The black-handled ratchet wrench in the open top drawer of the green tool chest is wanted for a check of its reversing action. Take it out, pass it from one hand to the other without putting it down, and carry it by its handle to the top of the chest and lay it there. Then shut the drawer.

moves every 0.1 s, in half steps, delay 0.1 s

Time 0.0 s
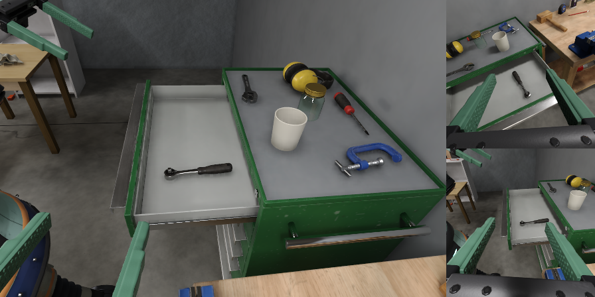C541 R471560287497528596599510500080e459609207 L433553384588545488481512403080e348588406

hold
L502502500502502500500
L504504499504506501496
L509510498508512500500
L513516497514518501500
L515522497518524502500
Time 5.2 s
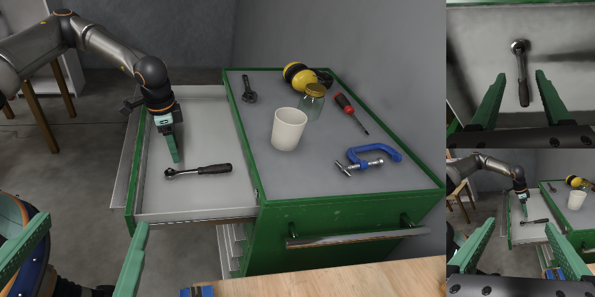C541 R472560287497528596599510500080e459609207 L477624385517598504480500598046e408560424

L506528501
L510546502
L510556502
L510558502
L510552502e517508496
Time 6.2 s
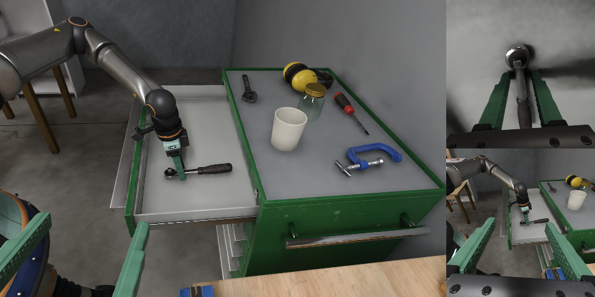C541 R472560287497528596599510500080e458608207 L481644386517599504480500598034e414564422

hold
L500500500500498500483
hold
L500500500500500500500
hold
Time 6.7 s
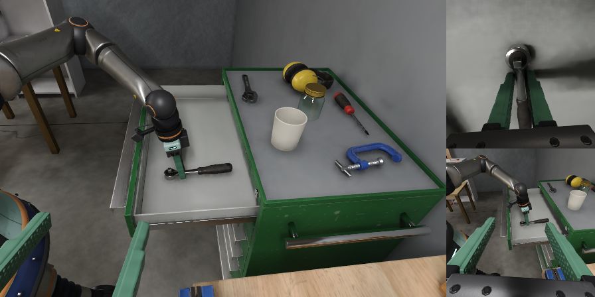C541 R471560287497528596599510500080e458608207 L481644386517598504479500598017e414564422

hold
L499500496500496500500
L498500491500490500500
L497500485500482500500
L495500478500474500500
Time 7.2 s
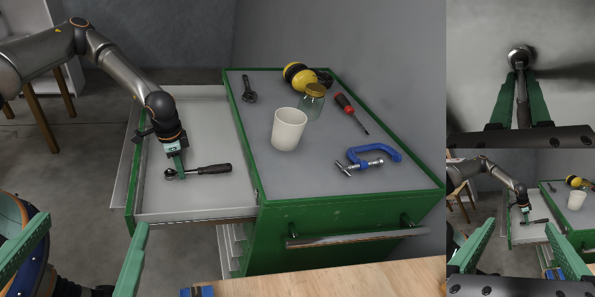C541 R471560287497528596599510500080e458608207 L480644385517598505474500596017e415564422

L492500472500466500500
L489500469500464502500
L491500469500464502500
L491500469500462500500
Re502500500 L491500469500460500497e530496486
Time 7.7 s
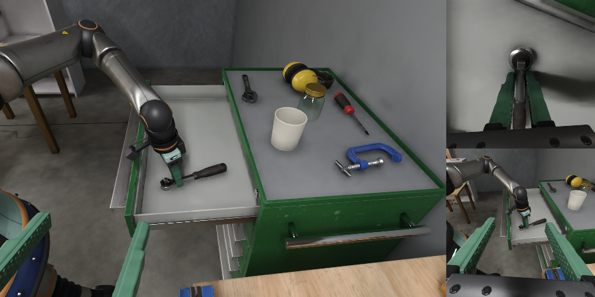C541 R472560287497529596599510500080e458608207 L478644377514598510444500583018e421564420

L491500467500462500509e532494485
L491500467500462500500
L489500465500462500500
L488500464500462502500
L488500462500462502500
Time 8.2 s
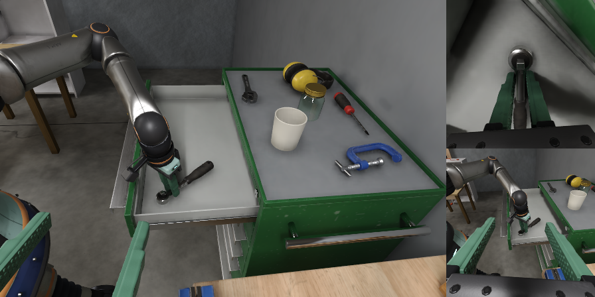C541 R471560287497529596599510500080e459609207 L476644368510598514418500558017e429564416

L490500463500462500500
L490500463500462500500
L489500465500466500500
L492500472500472500500
L494500480500480500500
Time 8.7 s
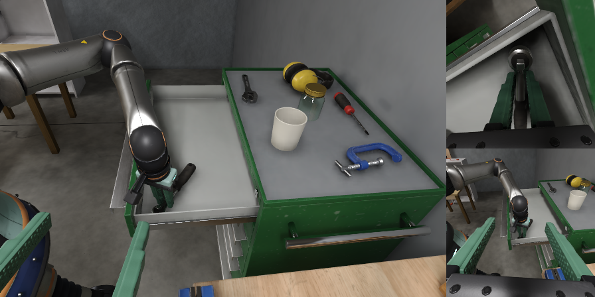C541 R472560287497529596599510500080e459609207 L473644358505598517404500527017e438566410

L496500489500488500515
L499500494
hold
L500500500
L500498500500500500506
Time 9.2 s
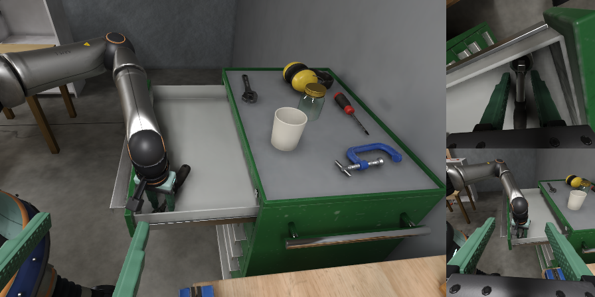C541 R472560287497528596599510500080e459609207 L472644355503598517402500519032e441567407

L500488500
L500476498500500500506
L498458498e498472502
L498440498
L499434496
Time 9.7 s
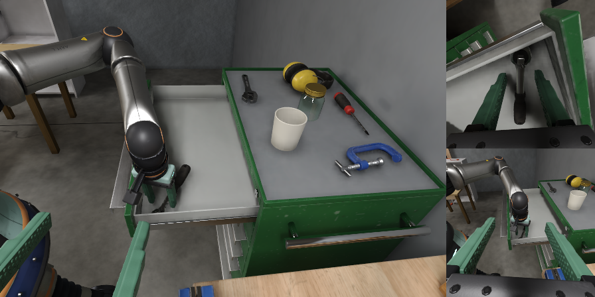C541 R472560287497528596599510500080e459609207 L472637355503598517402500519044e440563408

L499438496
L500454498
L500474500
L500488500
hold
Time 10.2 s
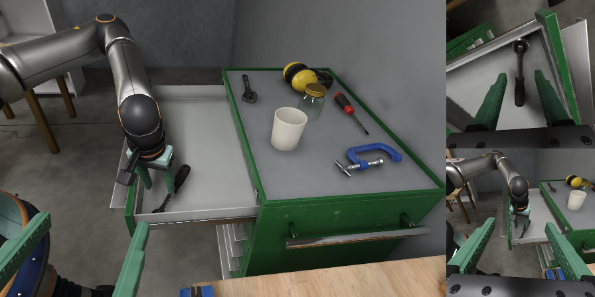C541 R471560287497528596599510500080e458609207 L472624354503598517402500519044e439557408

hold
R500502502500500500496 L500500500
R500506508498500500500 L499492504
R500514518494502501493 L499482512498498500500
R497528538485504501500 L500468527496496499500
R498542555480506499496 L503456542494492499503
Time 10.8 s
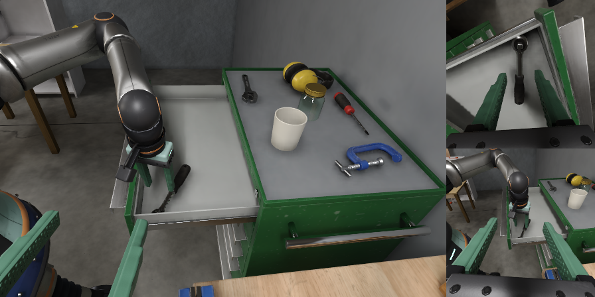C541 R472561289497531595599510500072e459608207 L472622355503599517402500519044e438556409

R497554567475508501500 L505450559490486500500
R497560577473508500497 L508450572486482499500
R496562581473508500500e535484553 L509454578484478498500
R498564580471510502496e536482566 L511456580482476498500
R497562577471510502500e534480569 L513456581482476498500
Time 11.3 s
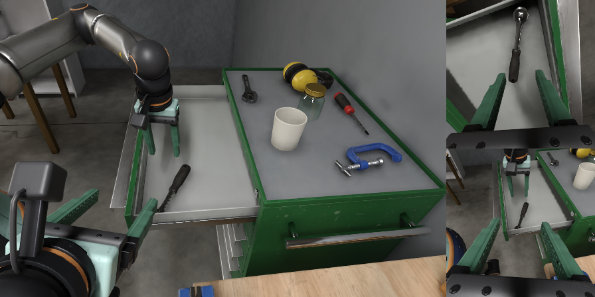C541 R471576308503551586599510491065e466604216 L473609372503600506400503504047e421555419

R497562577471510500496e528478574 L514456581482476498504
R497562577471510500500 L513456581482476498500
R497562575471510500497 L513456581482476498504
R497560575471508500500 L513456581482476498500
R497560575471508502500 L513458581482478498500
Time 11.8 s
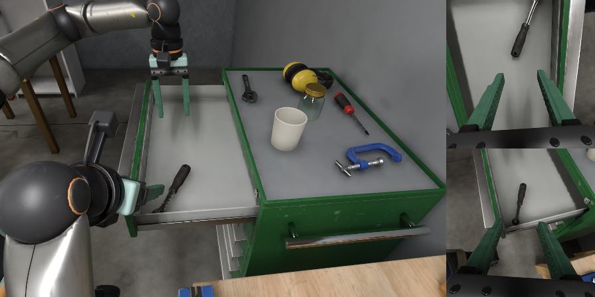C541 R470593329510573568598506480055e474598237 L476597395505599488402503481052e408557424

R497562575473510502500 L512460574484480498500
R497562569475508501500 L511466562488482499500e500488498
R499566559482506500500 L509476543492486498500
R502566546488504499497 L504486526494492499500
R503564531494502501497 L501494513
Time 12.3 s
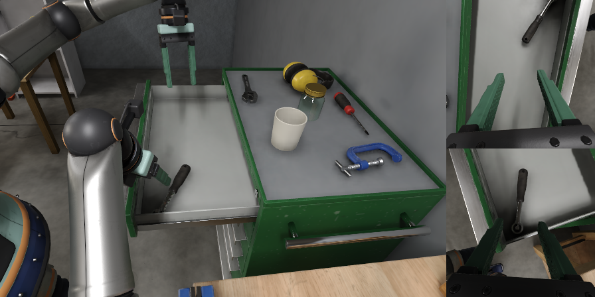C541 R469610348513587548596501472054e473593258 L479587413510596475407500463052e406556424

R504558519498502500500
R502542511e487524501
R501524506
R502512502
R502504500
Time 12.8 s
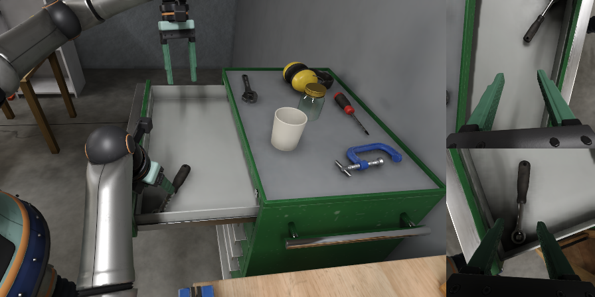C541 R470624354514588545596500470051e469597261 L479586414511596474407500462052e406555424

hold
hold
R500508502500500500493
R501520504500500500486
R503538507
R504554511500500500494
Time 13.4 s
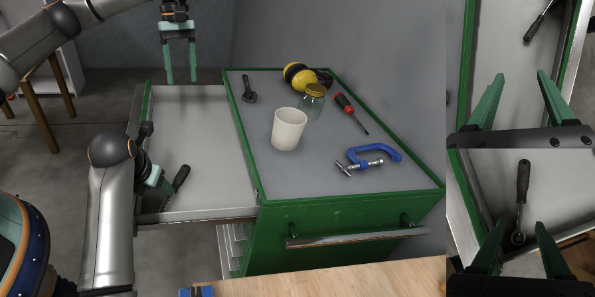C541 R470626354514588545596500470042e469598261 L479586414511596474407500462052e406555424

R505562513
R503560515
R503550513
R504538511
R503524507
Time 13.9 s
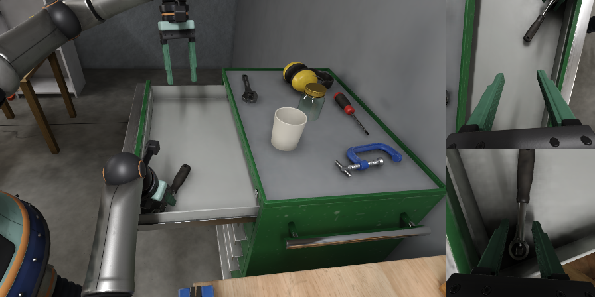C541 R471641358514588545595500470036e466603262 L479586414511596474407500462052e406555424

R501514504
hold
hold
hold
R502502502500500500492
R502500502500500500464
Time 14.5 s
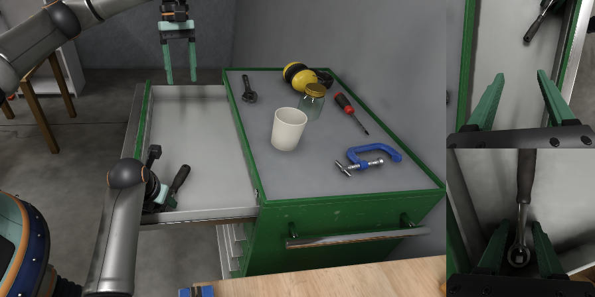C541 R472644359514588545596500470036e465604262 L479586414511596474407500462052e406555424

R502498500
hold
hold
hold
R500492500
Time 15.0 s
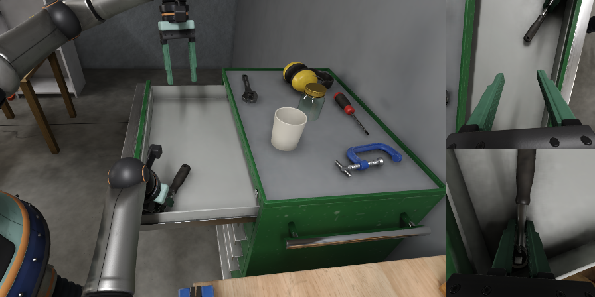C541 R472644359514588545596500470015e465604262 L479586414511596474407500462052e406555424

R500484498
R500468498502498500500
R503452497504496499500
R505432495512492501500
R504420493518486502500e514492473 L500498498
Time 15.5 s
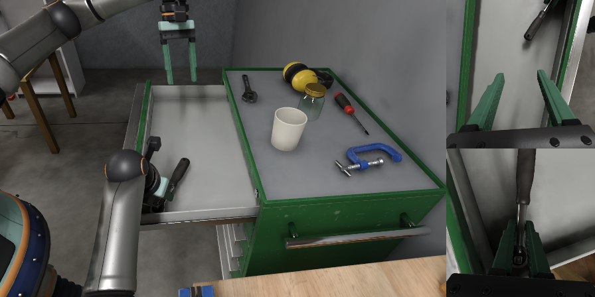C541 R472636358513587548596501473015e466602262 L479586414511596474407500462052e406555424

R506414491522482501500 L502494490
R508416492526480502500 L502486480
R514426491528480502500 L504474464
R518440494529480500500 L506462448
R522456495529478500500 L507454434
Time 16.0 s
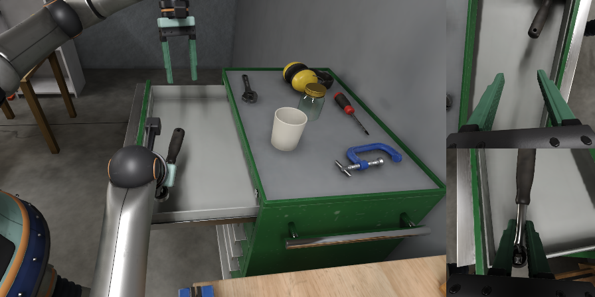C541 R475614356501573568599506491015e471600252 L480582408511596474407500462052e407554423

R526468496528478502500 L507448424
R530474496528478502500 L507444422
R529474498527478500500 L507446422500500500503
R530474496529478500500 L507444422
R528474496528480502500 L509448424
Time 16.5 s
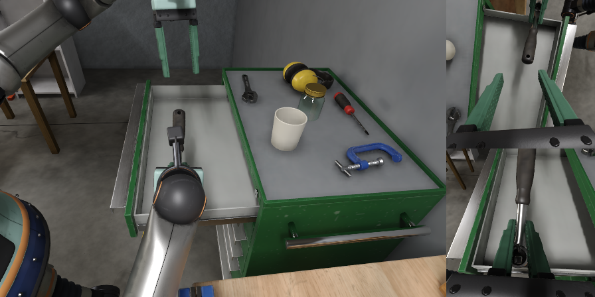C541 R482606355484553583599507514015e470603244 L482568387511596475407500462055e415548420

R528474494528480502500 L510464430e530466476
R528472496529480500500 L507484440
R524476495527482500500 L506506456
R519480496522484501500 L507524471
R513486497515488499500 L504528482
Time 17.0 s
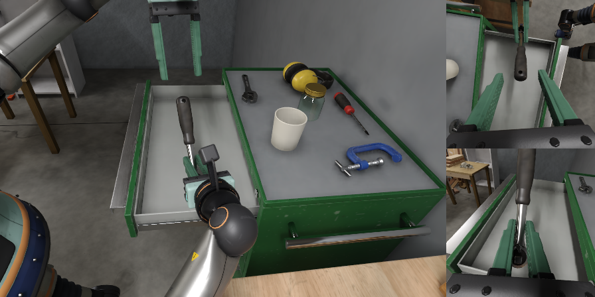C541 R490599353467529590594502534015e468605246 L484563371511596475407501462055e423541415

R509490498508494500500 L502522492
R504494499504498501500 L500510498
hold
L500500500
hold
R498500500500498500500 L500502500500500502495
L500506498
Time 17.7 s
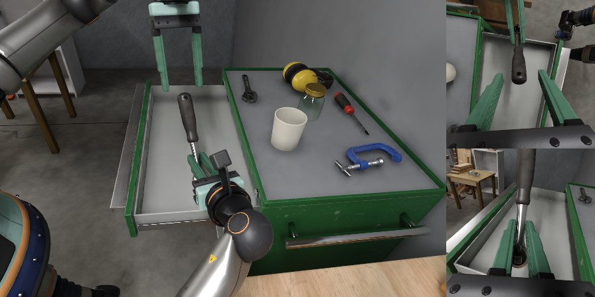C541 R492597353463524590593500538015e469605249 L485566370511596475407500462055e423543415

L503512497500500500492
R500498500 L505524495500498500500
L506536493500498502497
L506540493
L506540493
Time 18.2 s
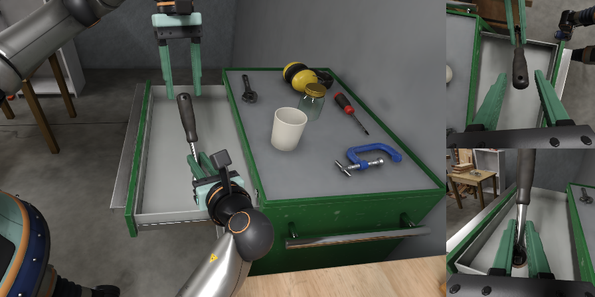C541 R491597353463524590592500539015e469604249 L486572368510596474408499461044e423545415

L506534493500500500500
L504528493
L501516494
L500510498
hold
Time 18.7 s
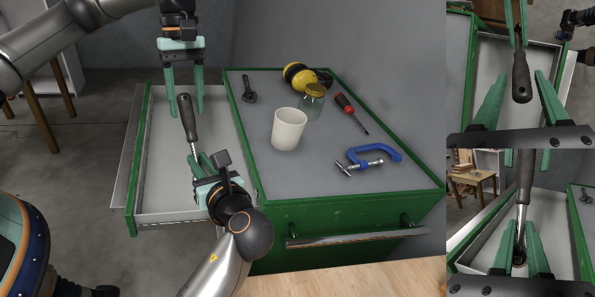C541 R491597353463524590592500539015e469604249 L487580367509596474408499461044e424548416

hold
L500500498500500500460
L500500500500500500460
L500500500500500500460
L498498500500500500467
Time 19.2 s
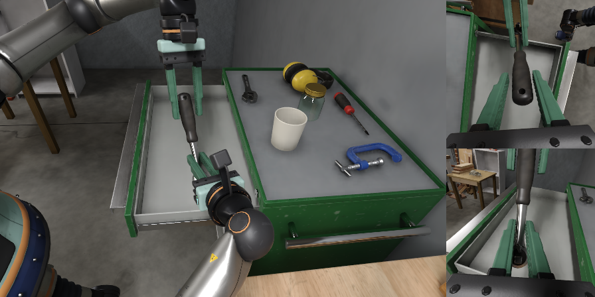C541 R491597353463524590592500539015e469604249 L487581367509596474408499461033e424548416

hold
hold
L500500500
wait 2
R500500500500500500519
hold
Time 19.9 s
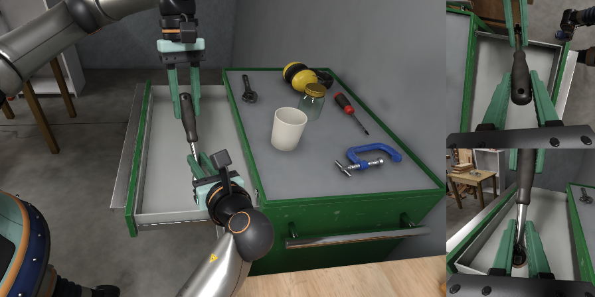C541 R491597353463524590592500538015e469604249 L487581367509596475408499461029e424548416

hold
L500498498500500500500
hold
hold
R501500496500500500505
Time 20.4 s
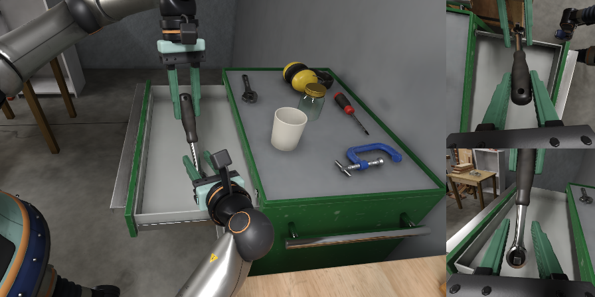C541 R491597353463524590592500538034e469604249 L487581366509596475408499461029e424548416

R504498491
R509494477500500500510
R515490462
R518488447500500500505 L506498501498498500500
R517486432 L516500502498496500500
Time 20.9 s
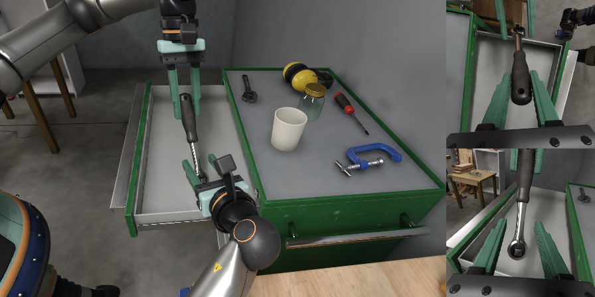C541 R493596348463524590592500538044e469604246 L487581367509596475408499461029e424548416

R516488422500500500505 L535502500498488498500
R511488414 L557502501497480495500e522492486
R508490410500500500505e490510444 L576504501495474495500e529490480
R507492405 L592504502494470492500
R505492405502498502505 L596506501494466492500
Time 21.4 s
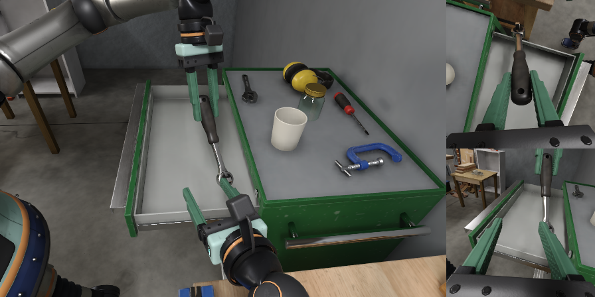C541 R497592326463525590593500538059e469606231 L499582367515596475414500449029e430547413

R506490403 L600506502494464492500
R506492411 L600504502495466493500
R505494421 L600504504495466493500
R504494437 L600506504494466490500
R501494459 L600506504494466490500
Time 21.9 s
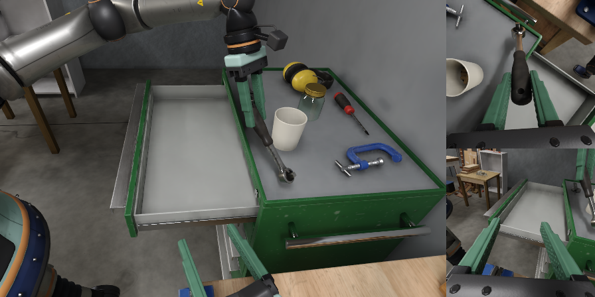C541 R499590301463524590592500538064e465606216 L526584368528593477435501424029e443546402

R501498480 L593504505495468493500
R500500492 L585502503495470493500
L567500503495476493500
L545498502497486493500
L525498499499492496500
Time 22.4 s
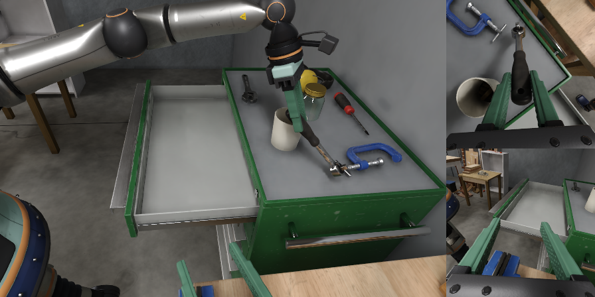C541 R499590295462524590592500539064e464605212 L550586369538591482459500409029e457547383

hold
L502498500
hold
hold
hold
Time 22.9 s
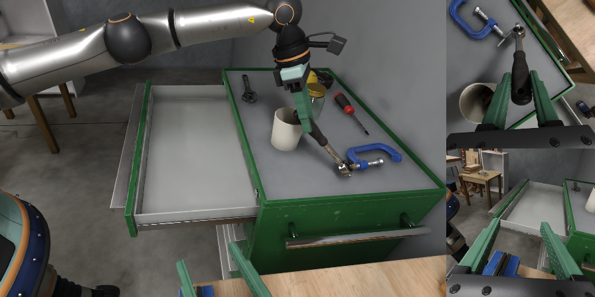C541 R499590295462524590592500539064e464605212 L553586369540590484462500407029e459548379

hold
L500496500
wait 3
L500506500
L500516500
L498530502500500500500
L493540503
L488548506500500500500
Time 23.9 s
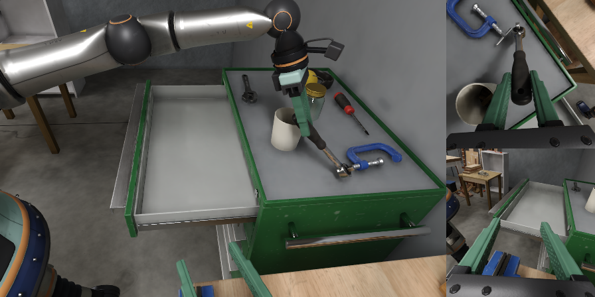C541 R499590295462524590592500539064e464605212 L552589369540590484462500407029e458549381

L482550508500500502500
L475552509501500504500
L475558509503500507500
L478560507503502507500
L480556508503502507500e490514516
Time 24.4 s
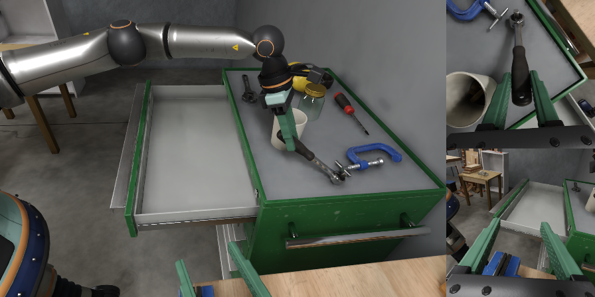C541 R499590295462524590592500539064e464605212 L548602371539591484463500407029e454555391

L485550505501500506500
L487544501501500506500
L491536502501502504500
L494528501501502504500
L496516501
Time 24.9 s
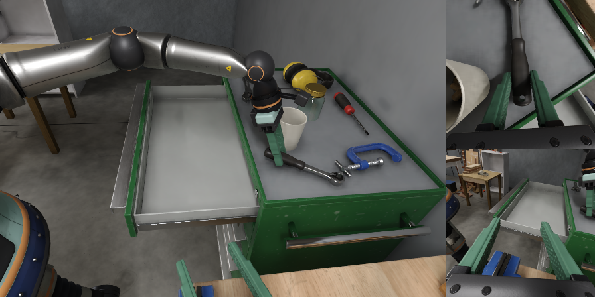C541 R499590295462524590592500539064e464605212 L544615373536592485462500407029e452559395

L498510502
hold
L498502500502500502514
hold
hold
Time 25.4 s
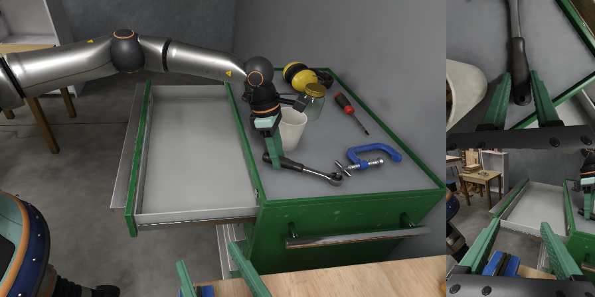C541 R499590295462524590592500539064e464605212 L543618373535593486462500407034e452560395

hold
hold
L500492502
L498484502
L493470503
